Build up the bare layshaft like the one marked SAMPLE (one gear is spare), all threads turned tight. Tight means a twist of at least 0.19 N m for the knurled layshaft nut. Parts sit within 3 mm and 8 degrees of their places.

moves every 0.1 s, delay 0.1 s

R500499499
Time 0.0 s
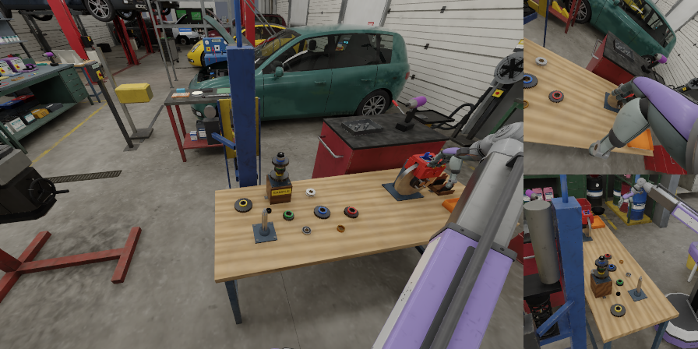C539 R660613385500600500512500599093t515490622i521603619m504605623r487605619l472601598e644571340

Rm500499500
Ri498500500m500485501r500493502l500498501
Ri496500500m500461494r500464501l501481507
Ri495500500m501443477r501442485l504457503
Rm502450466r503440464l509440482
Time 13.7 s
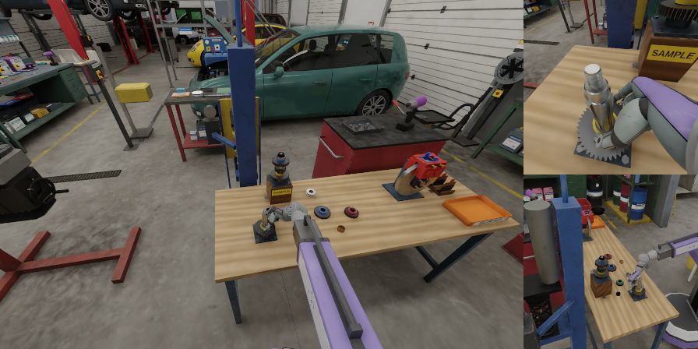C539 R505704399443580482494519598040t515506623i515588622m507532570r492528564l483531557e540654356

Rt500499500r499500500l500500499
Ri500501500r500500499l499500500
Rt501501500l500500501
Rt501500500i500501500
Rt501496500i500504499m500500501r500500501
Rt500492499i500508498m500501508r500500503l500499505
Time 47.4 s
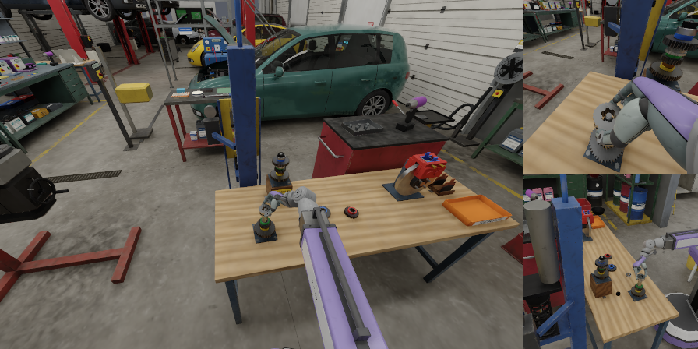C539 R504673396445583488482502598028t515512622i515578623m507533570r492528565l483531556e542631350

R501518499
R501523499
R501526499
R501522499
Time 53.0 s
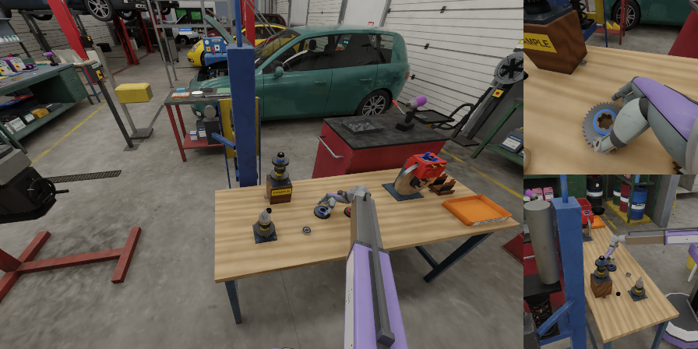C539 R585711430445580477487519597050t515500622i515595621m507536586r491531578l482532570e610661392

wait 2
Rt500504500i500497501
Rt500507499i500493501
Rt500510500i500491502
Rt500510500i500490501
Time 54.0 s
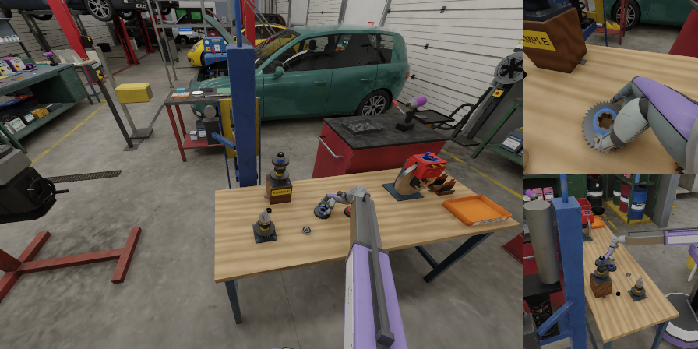C539 R585712430445580477487519597040t515505623i515585623m507536586r491531578l482532570e609663392

Rt502534494i503467495m500498496l502499496
Rm500498496r500499496l502499496
R500494499m500498496r500499496l501499496
R500486499t502532494m500499496r500499496l501499496
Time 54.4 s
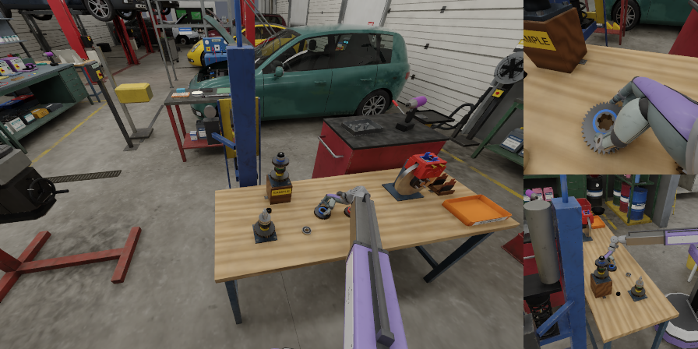C539 R585712430445580477487519597037t515506622i515582623m507534582r492530575l484531565e609663392

R496477497t504532494m500499496r500499496l501500496
R489471494500501500500m500499496r500499496
R479467490500502500500t507532494m500499496r500499496l500500498
R468466486501503501500m500499496r500499496l500500498
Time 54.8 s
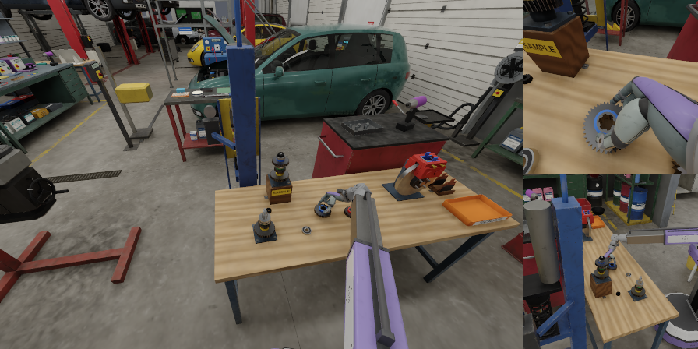C539 R584707429445581477487519597036t512507622i514583623m507533577r492529571l484530560e607657390

R460466483501503501500
R455466481501504501500m500500497r500500496l500501499
R454466480501504501500
R454467480501504501500
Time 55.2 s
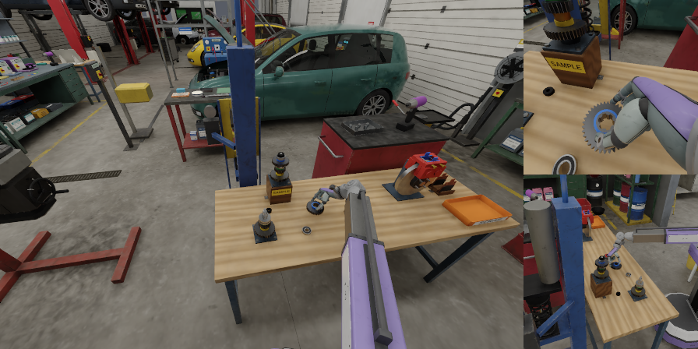C539 R569694423444581481492517598035t514507623i514583623m507532572r492528567l484530557e594647382

R455467480501504501500m500501498r500501498
R455466480501504502500
R455466480501503502500
R455467480501503501500
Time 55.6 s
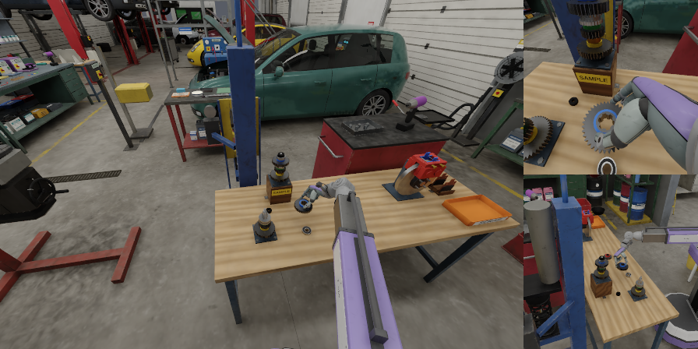C539 R550682416442580486497515599036t514507623i514583623m507533570r492529565l483531557e577637371

R454467481500503501500
R454468480500502501500
R453470480
R452473480499499500500
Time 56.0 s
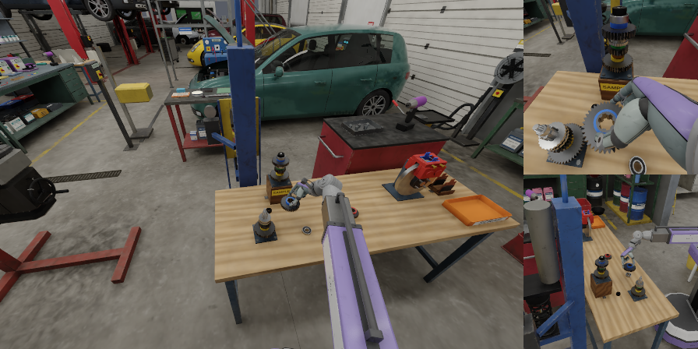C539 R532670409441580489501515599036t514507623i514583623m507533570r492529565l483531557e562627361

R452479482498495500500
R454488484496492499500
R461497486496492499500
R470503489497495499500
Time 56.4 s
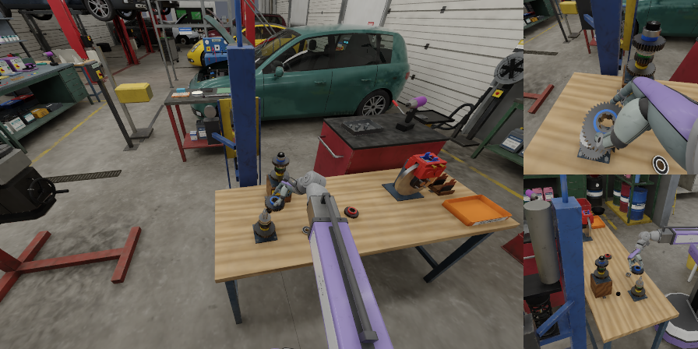C539 R516663403442580486498516599036t514507623i514583623m507533570r492529565l483531557e546621357

R482503492499497500500
R492501496
hold
hold
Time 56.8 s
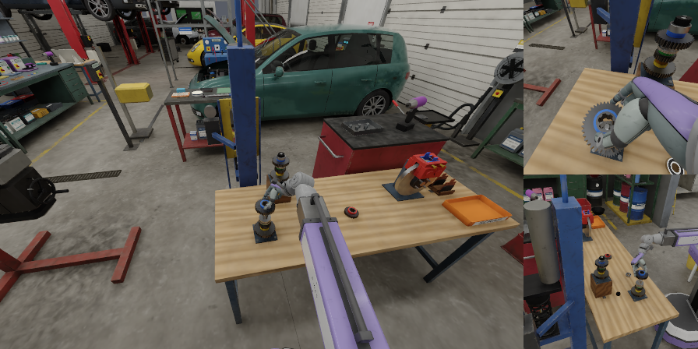C539 R504664399444581480491519598036t514507623i514583623m507533570r492529565l483531557e540621356

R502497499
hold
hold
R503497498
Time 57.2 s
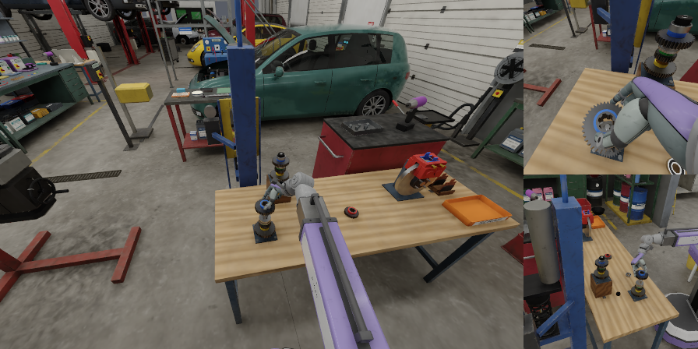C539 R504665399444580479491519598036t514507623i514583623m507533570r492529565l483531557e540622356

hold
hold
hold
R501503500
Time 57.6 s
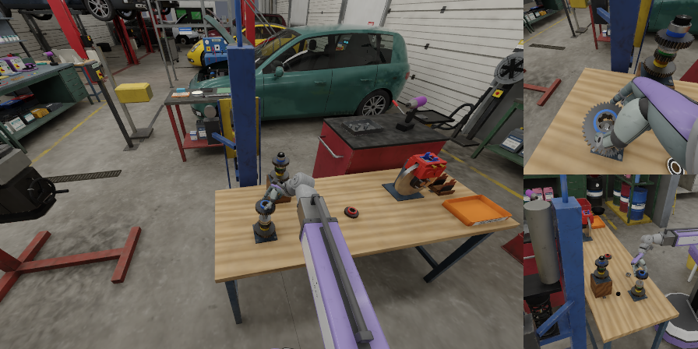C539 R505665398444580479491519598036t514507623i514583623m507533570r492529565l483531557e540622356

R500509500499501499500
R500512500
R501511499
R502510499
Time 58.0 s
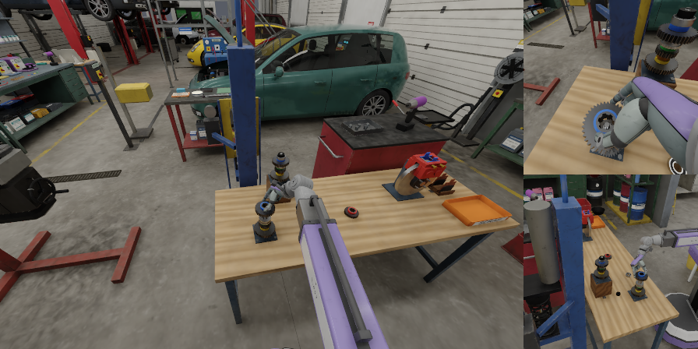C539 R504668399445581479492520598036t514507623i514583623m507533570r492529565l483531557e539624356

R502509499
R501508499
R501509499
R501512499
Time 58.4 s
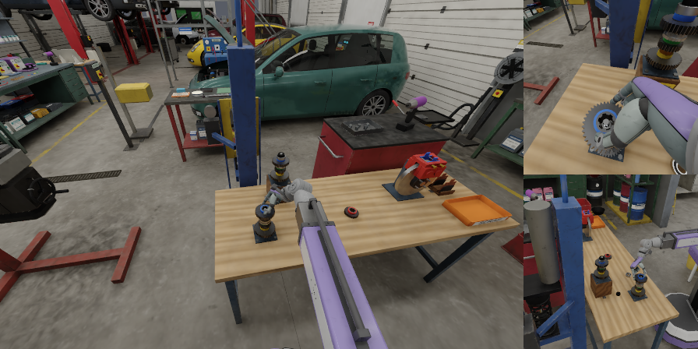C539 R504673399445581479492520598036t514507623i514583623m507533570r492529565l483531557e539628357

R502514499
R502512499
R501510498t503524497i503475498
Rt501508499i501491500r500500499
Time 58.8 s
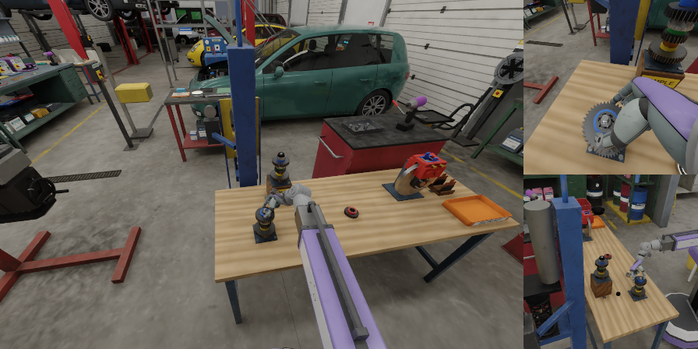C539 R504679399445581479492520598036t514507623i514583623m507533570r492529565l483531557e539633357

R501500499t501500500i500501500r500500501l501500500
R501499499500500500500t500499500r499500500l500500499
Rr500500499l499500500
Rt500499500i500499500r500500499l500500501
Rt501498500i500502500l500500501
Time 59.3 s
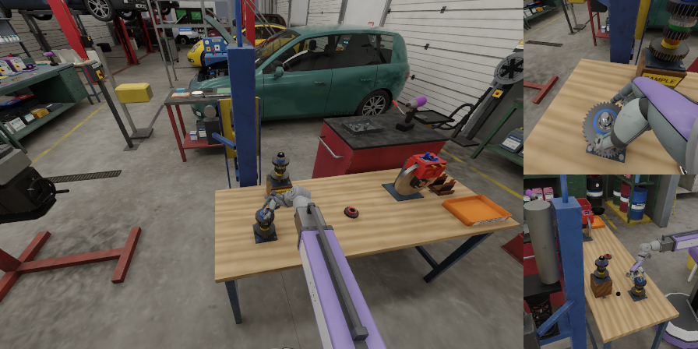C539 R504681399445581480492519598040t514505623i514585623m507533570r492529565l483531556e539635357

Rt501494500i500507499m500500505r500500503l500500502
Rt501494499i501511498m500501510r499501506l500500508
Rt501497500i501507499m500502511l500500506
Rm499503510l500501508
Rt500501500m499502507r500501503
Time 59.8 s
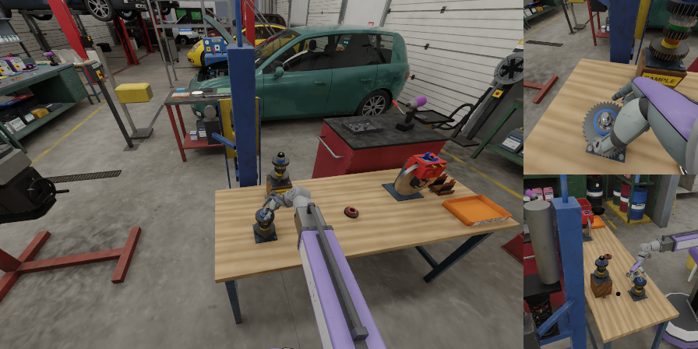C539 R504681399445581479492520598050t515499622i515595621m507534579r492529571l483531562e539635357

Rr500501503l499501504
Rm500501502r500501503l500501502
Rm500501501r500501503l500501502
Rl500501502
Rr500500502l500500504
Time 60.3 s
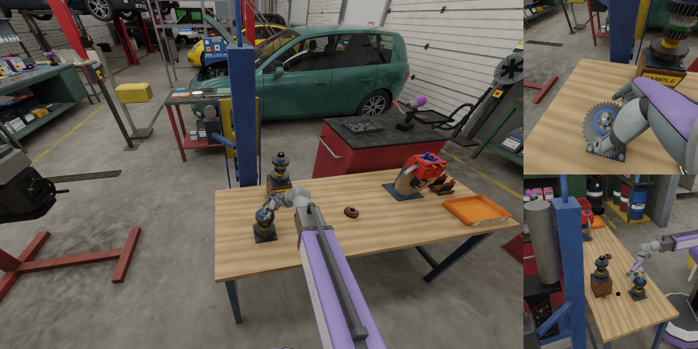C539 R504681399445581479492520598051t515500622i515595621m506536586r492531577l482532568e539635357

Rl500500503
Rl500500501
Rl500500501
R500499500
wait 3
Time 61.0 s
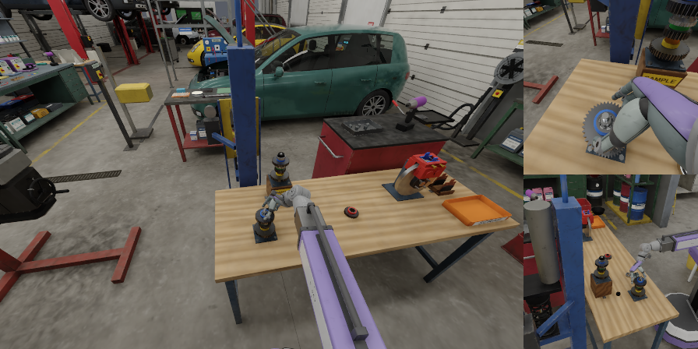C539 R504681399445581479492520598051t515500622i515595621m506536586r492531579l482532571e539635357

R510495500
R520491501
R530489501501499500500
R535491500502497498500t500501500i500498500
R539500497503493496500t500505500i500495501
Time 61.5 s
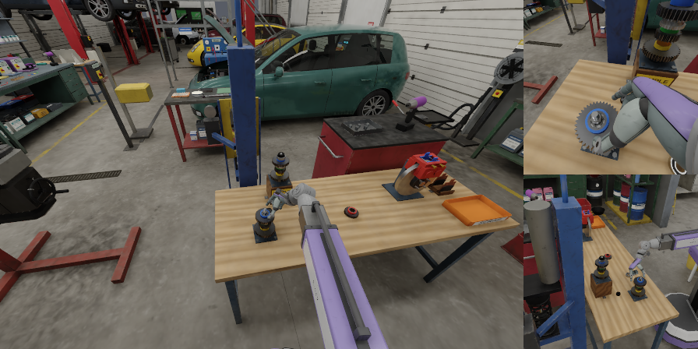C539 R510678399445581480492519598051t515500622i515595621m506536586r492531579l482532571e544633357

R541509495504490494500t500508500i500492502
R542517493505488492500t500504500
R542522491507486491500t500503500i500499500
R542524491508485490500i499498500
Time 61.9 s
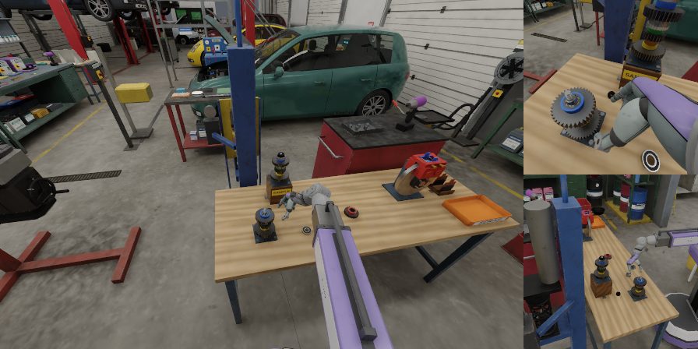C539 R526681398453586478482515597041t515506622i515588622m506536586r492531579l482532571e556634357

R542525490508485490500t500502500
R542524490508485491500t500502500i500497500
R542524490509486492500t500499500i500498500
R542524490509486492500t500502500i500499500
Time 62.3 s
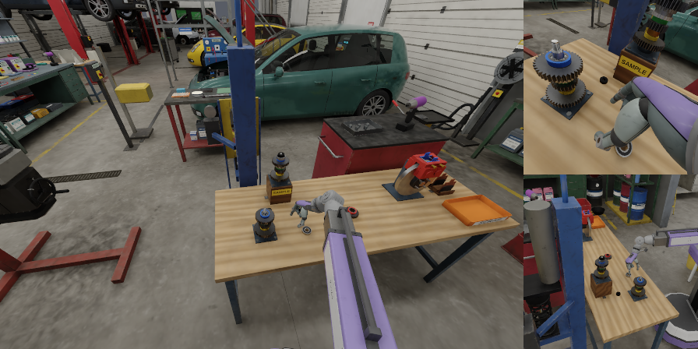C539 R543691395468593480464508593038t515508622i515585623m506536586r492531579l482532571e567640356

R540523491509487492500
R533519492507489494500i500501500
R523513494506493496500
R512507496503496498500
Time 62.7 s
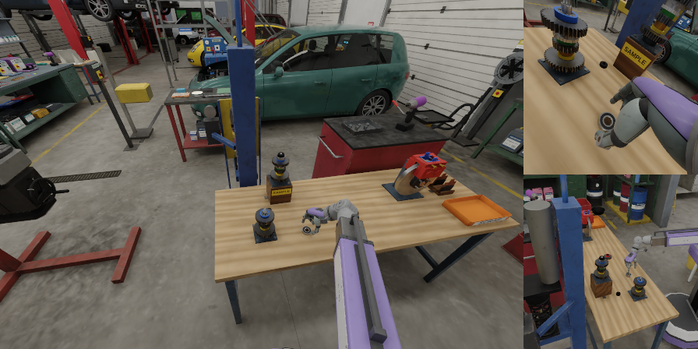C539 R558701392480597487449501586036t515510622i515585623m506536586r492531579l482532571e579647353

hold
hold
hold
hold
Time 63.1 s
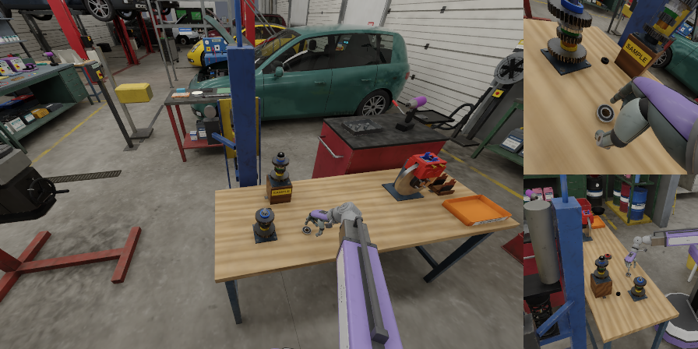C539 R561703391482598489446500584036t515510622i515586623m506536586r492531579l482532571e581649352

R496505507
R493512514
R492518516
R494520513
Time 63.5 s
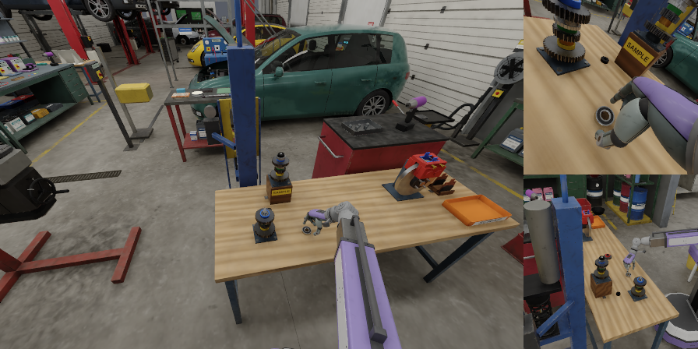C539 R559706394482598488446500584036t515510622i515586623m506536586r492531579l482532571e580651355

R496519507
R498516503
R500510499
hold
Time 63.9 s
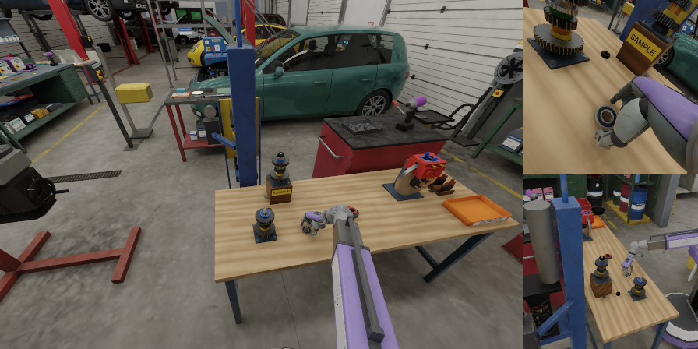C539 R558712397482598488446500584036t515510622i515586623m506536586r492531579l482532571e579657358

hold
hold
R500499500i500494501
Rt500504500i500490501
Rt500507500i500488500
